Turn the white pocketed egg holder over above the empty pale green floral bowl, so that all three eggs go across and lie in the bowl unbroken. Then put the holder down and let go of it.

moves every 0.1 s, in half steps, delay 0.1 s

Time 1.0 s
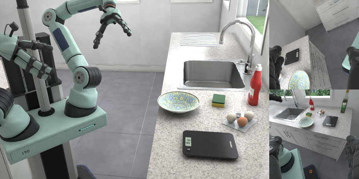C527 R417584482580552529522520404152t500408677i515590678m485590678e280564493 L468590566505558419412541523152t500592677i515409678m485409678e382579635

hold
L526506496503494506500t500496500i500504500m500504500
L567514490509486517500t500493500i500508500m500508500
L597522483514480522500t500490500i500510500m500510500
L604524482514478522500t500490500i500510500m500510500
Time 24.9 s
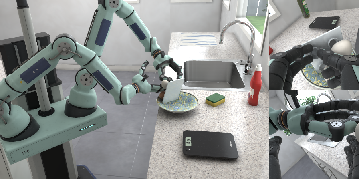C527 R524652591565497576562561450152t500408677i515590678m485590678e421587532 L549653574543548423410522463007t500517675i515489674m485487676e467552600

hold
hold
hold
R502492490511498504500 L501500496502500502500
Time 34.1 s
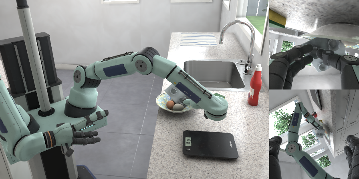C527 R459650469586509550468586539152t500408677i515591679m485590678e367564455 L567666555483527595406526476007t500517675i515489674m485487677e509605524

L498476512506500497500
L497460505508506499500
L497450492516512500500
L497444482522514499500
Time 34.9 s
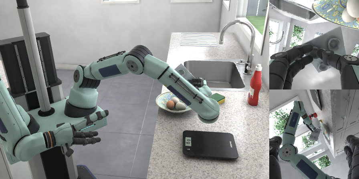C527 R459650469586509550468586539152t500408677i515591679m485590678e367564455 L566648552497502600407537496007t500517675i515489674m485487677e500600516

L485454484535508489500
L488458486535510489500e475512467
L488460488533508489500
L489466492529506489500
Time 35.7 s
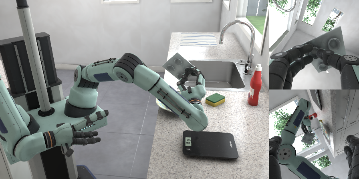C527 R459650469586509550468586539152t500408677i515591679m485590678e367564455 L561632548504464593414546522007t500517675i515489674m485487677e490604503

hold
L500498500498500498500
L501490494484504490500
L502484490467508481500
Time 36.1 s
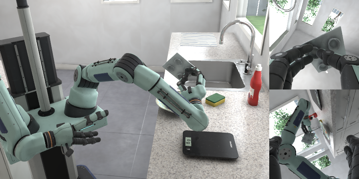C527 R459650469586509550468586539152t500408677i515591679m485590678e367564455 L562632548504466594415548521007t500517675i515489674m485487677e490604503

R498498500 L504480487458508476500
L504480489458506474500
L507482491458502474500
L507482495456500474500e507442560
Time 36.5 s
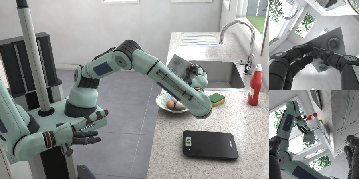C527 R459650469586509550468586539152t500408677i515591679m485590678e367564455 L563629545505499600428569505007t500517675i515489674m485487677e490589513

L508482497456498476500
L508484501456496476500
L510488500458494476500
L513492504458490476500
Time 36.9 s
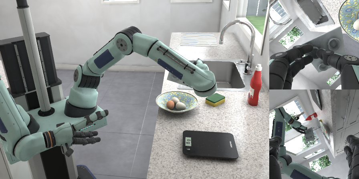C527 R459650469586509550468586539152t500408677i515591679m485590678e367564455 L565627544505530595442578479007t500517675i515489674m485487677e491579526

L513496506456488478500
L515498508456488480500
L515500508456484480500
L515504508456482480500
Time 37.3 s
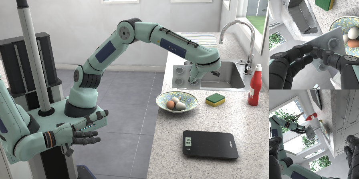C527 R459650469586509550468586539152t500408677i515591679m485590678e367564455 L568628545503558581458575448007t500517675i515489674m485487677e494573539

L518508509457480482500
L518512511457478484500
L520518511457476486500
L522522509458474488500
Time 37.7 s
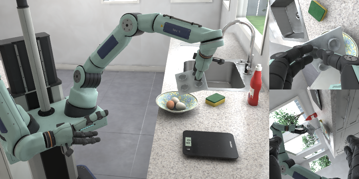C527 R459650469586509550468586539152t500408677i515591679m485590678e367564455 L571630546500578563475561425007t500517675i515489674m485487677e496571549

L524528508458472490500
L524532508458472492500e517504560
L525538506461470494500
L525544504461468496500
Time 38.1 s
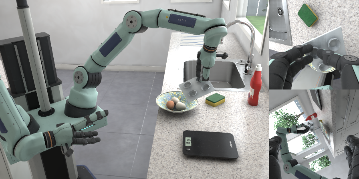C527 R459650469586509550468586539152t500408677i515591679m485590678e367564455 L577638547495594533499533406007t500517675i515489674m485487677e501571563

R500500500 L528550500462466500500
L530554497462464502500
L534564495464464504500
L533570493466464505500
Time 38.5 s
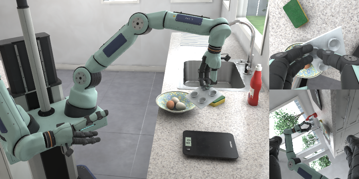C527 R459650469586509550468586539152t500408677i515591679m485590678e367564455 L584650546489599505525507403007t500517675i515489674m485487677e507577570

L534574487471466507500
L534576485475470508500
L532574483479476507500
L528570484485482506500
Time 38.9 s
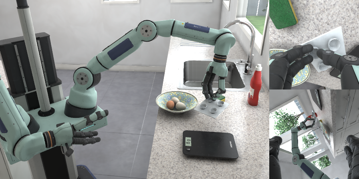C527 R459650469586509550468586539152t500408677i515591679m485590678e367564455 L591665542485597484546492411007t500517675i515489674m485487677e515587573

L522562486488488504500
L518556487492492503500
L513544492
L505534495
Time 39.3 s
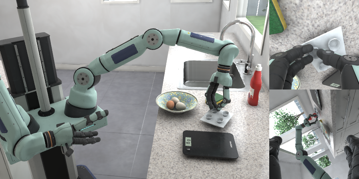C527 R459650469586509550468586539152t500408677i515591679m485590678e367564455 L595677539483596478552489415007t500517675i515489674m485487677e520596572

L502522498
L500514500
L498508500
L498504500
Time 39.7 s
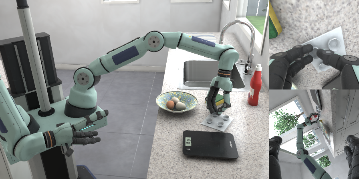C527 R459650469586509550468586539152t500408677i515591679m485590678e367564455 L595681539483596477552489415007t500517675i515489674m485486677e521597572

hold
hold
L500498500
hold
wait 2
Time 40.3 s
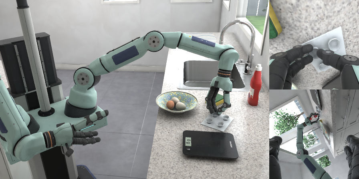C527 R459650469586509550468586539152t500408677i515591679m485590678e367564455 L595681539483596477552489415007t500517675i515489674m485486677e521597572

L500500500t500480489i500511495m500516492
Lt500490495i500502499m500506496
Lt500504500i500490502m500493500
Lt500512502i500484504m500487502
Lt500514503i500483504m500486502
Lm500491501
Lt500503500i500491502m500497500
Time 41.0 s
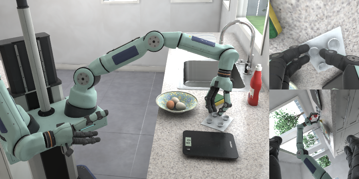C527 R459650469586509550468586539152t500408677i515591679m485590678e367564455 L595680539483596477552489415027t500527676i515478677m485476678e521597572

Li500492502
Lt500499500i500492502
Li500492502
hold
Li500492503
hold
L498500502t500503500i500488503m500497500
L499490504500498498500t500507500i500484502m500493500
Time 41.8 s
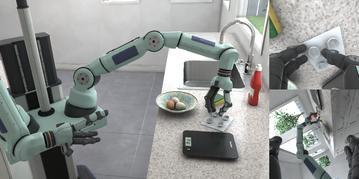C527 R459650469586509550468586539152t500408677i515591679m485590678e367564455 L595680539484596477552489415034t500529677i515473678m485472678e521597572

L499478506503498495500t500510500i500480501m500490500
L500460510507498491500t500511500i500483499m500489500
L500450514512498488500t500511500i500493499m500489500
L499450522518496483500t500511500i500497499m500489500
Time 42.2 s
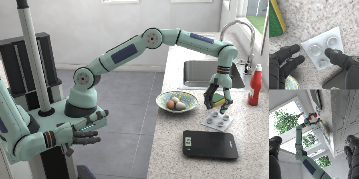C527 R459650469586509550468586539152t500408677i515591679m485590678e367564455 L595674541489597480552489416062t500541677i515452679m485461678e517590572

L500458526521496479500t500511500i500497499m500488500
L501466530522496474500t500511500i500493499m500488500
L501474530524496474500t500510500i500491500m500489500
L501478532526494474500
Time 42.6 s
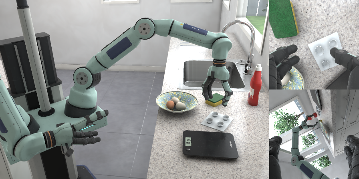C527 R459650469586509550468586539152t500408677i515591679m485590678e367564455 L596667546503600493553493416082t500553677i515448678m485449678e509580572

L503484532526494474500
L501488532524494474500i500499500
L501490534524496474500
L501492534524496472500
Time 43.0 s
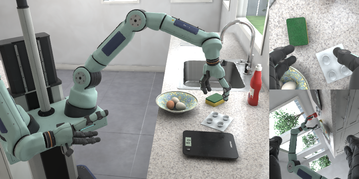C527 R459650469586509550468586539152t500408677i515591679m485590678e367564455 L597663555524596513556497417094t500559677i515442678m485442678e498568571

L501498534524494472500
L502504536524494472500
L504508538522496474500
L504514538521496477500e493494491
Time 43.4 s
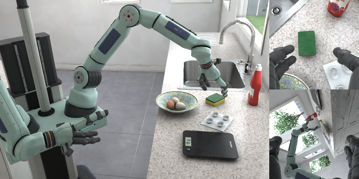C527 R459650469586509550468586539152t500408677i515591679m485590678e367564455 L598662563542586530559499419094t500559677i515442678m485442678e493564569

L503518532515496481500e497500482
L503516520510498488500e494500462
L501506508e491498455
L501498504504500497500e493498471
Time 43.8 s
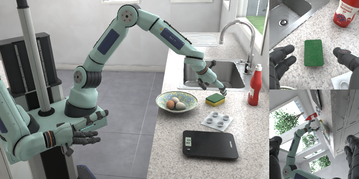C527 R459650469586509550468586539152t500408677i515591679m485590678e367564455 L599665569551577538560500420094t500559677i515442678m485442678e492564563

hold
hold
L500500500
L500506500498500502500t500497500i500502500m500503500
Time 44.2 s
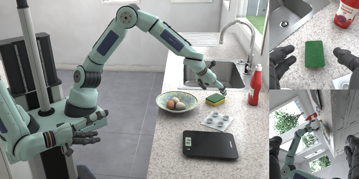C527 R459650469586509550468586539152t500408677i515591679m485590678e367564455 L599665569551576539560501420094t500559677i515442678m485442678e491564562

L507524505493500509500t500495500i500506500m500505500
L514540510490502514500i500509500m500505500
L514544512488502514500i500505500m500505500
L509540509490502512500t500496500i500505500m500505500
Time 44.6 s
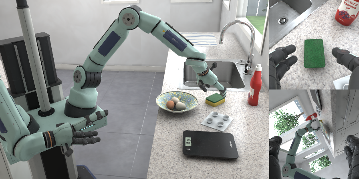C527 R459650469586509550468586539152t500408677i515591679m485590678e367564455 L601671570546582535560501420085t500555677i515449678m485447678e496567564

L505536505493502507500t500496500m500505500
L505532503495502505500t500499500i500501500m500501500
L502526502t500491499i500508499m500508500
L500520502t500498500i500501500m500501500
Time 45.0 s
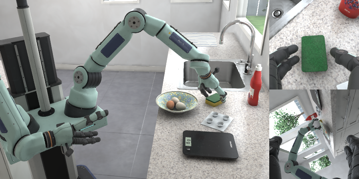C527 R459650469586509550468586539152t500408677i515591679m485590678e367564455 L602679571542586531559500419078t500551677i515451678m485451678e500571564

L498512498500500500500
L500506498
hold
Li500499500
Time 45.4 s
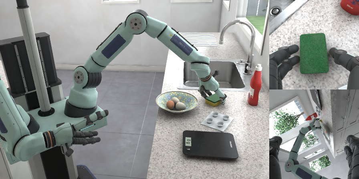C527 R459650469586509550468586539152t500408677i515591679m485590678e367564455 L602681571542586531559501419074t500549677i515453678m485452678e501571564

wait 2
Lt500497500i500503500m500503500
Lt500495500i500505500m500505500
Lt500495500i500505500
Lt500495500i500505500m500505500
Lt500495500i500505500m500505500
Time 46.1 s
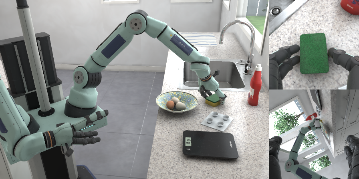C527 R459650469586509550468586539152t500408677i515591679m485590678e367564455 L602681571541586531559501419066t500545677i515457678m485455678e501571564

Lt500496500i500505500m500505500
Lm500505500
Lm500505500
Lt500497499m500502500
Lt500493499i500505499m500504500
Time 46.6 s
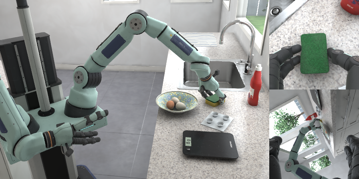C527 R459650469586509550468586539152t500408677i515591679m485590678e367564455 L602681571541586531559501419059t500541677i515461678m485458678e501571564

Lt500490498i500507498m500506499
hold
Li500506499m500506499
Lt500496500i500504500
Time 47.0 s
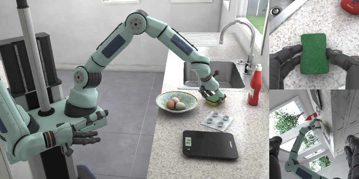C527 R459650469586509550468586539152t500408677i515591679m485590678e367564455 L602681571541586531559501419050t500536676i515465677m485461677e501571564

Lt500498500i500502500m500503500
Lt500499500
hold
L502500500500496500500t500499500i500501500m500502500
L504496497500484500500t500499500
L505494495500474500500m500501500
L507494493500472500500t500499500i500501500
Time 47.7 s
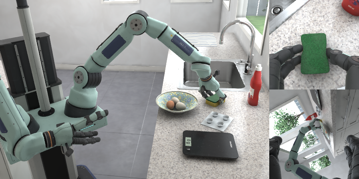C527 R459650469586509550468586539152t500408677i515591679m485590678e367564455 L602681571539586534565501424053t500538677i515464678m485460678e502573561

L507496495500472500500
L507498495500472500500
L507500493500472500500
L509500493500472500500
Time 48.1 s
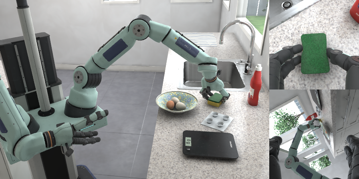C527 R459650469586509550468586539152t500408677i515591679m485590678e367564455 L604680570531586541579500439054t500539677i515463678m485460678e506578555

L509500495500472500500
L507502495502472500500
L507504495502472500500
L507504495500474500500
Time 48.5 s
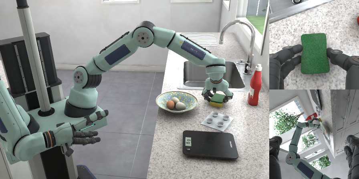C527 R459650469586509550468586539152t500408677i515591679m485590678e367564455 L605680568522586547590501457054t500539677i515463678m485460678e510586550

L506504497500480500500
L504502499500488500500
L502502498500494500500
hold
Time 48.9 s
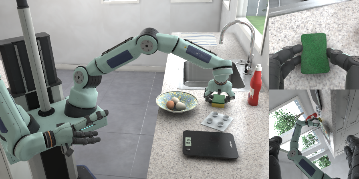C527 R459650469586509550468586539152t500408677i515591679m485590678e367564455 L606681568515586549595501469054t500539677i515463678m485460678e513591548

L500500500
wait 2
Lt500499499i500501500m500501500
Lt500503500i500496501m500497501
Lt500509500i500490500m500493500
Lt500511500i500488500m500491500
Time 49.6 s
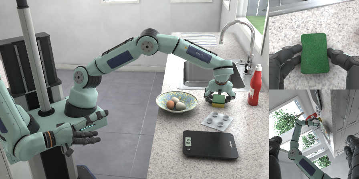C527 R459650469586509550468586539152t500408677i515591679m485590678e367564455 L606681568515586549595501469062t500543677i515459679m485458678e513591548

Lt500509500m500492500
Lt500504500
Lm500497500
Lm500498500
hold
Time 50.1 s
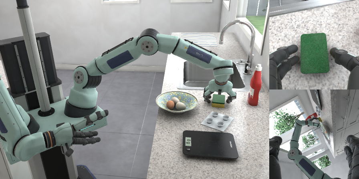C527 R459650469586509550468586539152t500408677i515591679m485590678e367564455 L606681568515586549595501469078t500551677i515451678m485450678e513591548

hold
L498478500
L498454502
L495434505500502498500m500501500
L491426507500504500500e477462520
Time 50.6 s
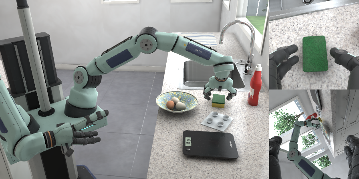C527 R459650469586509550468586539152t500408677i515591679m485590678e367564455 L606673568516586549595500469078t500551677i515451678m485450678e511587549

L484420513500506500500
L478416518500510500500
L469420521500514500500
L460426528500518500500
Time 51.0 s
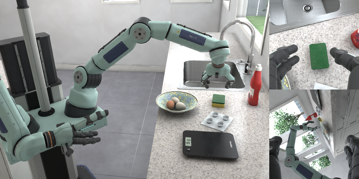C527 R459650469586509551468586539152t500408677i515591679m485590678e367564455 L601655571520586547592499461078t500551677i515450678m485450678e502575556

L453434536500522500500
L445438539500524500500
L440446542500526500500
L438456546500526500500
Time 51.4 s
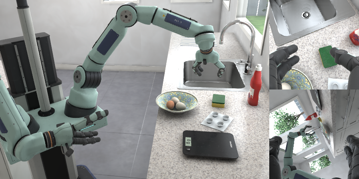C527 R459650469586509551468586539152t500408677i515591679m485590678e367564455 L590642580529586542584499445078t500551677i515450678m485450678e486559570

L437464548502526500500
L435470549504528497500
L433476549504528497500
L431480549504526497500
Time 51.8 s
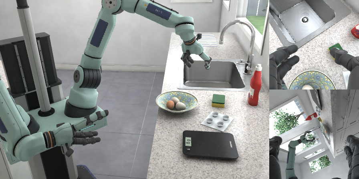C527 R459650469586509551468586539152t500408677i515591679m485590678e367564455 L576635590539584537570498429078t500551677i515450678m485450678e469551593

L431484551504524497500e416494596
L429488553506524497500
L431492551506520497500
L438496544504518499500
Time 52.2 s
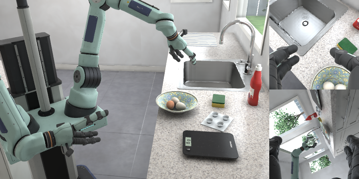C527 R459650469586509551468586539152t500408677i515591679m485590678e367564455 L562633601548582532556499417078t500551677i515450678m485450678e450552613

L456498531504512499500
L474498518502506500500
L489500508
hold
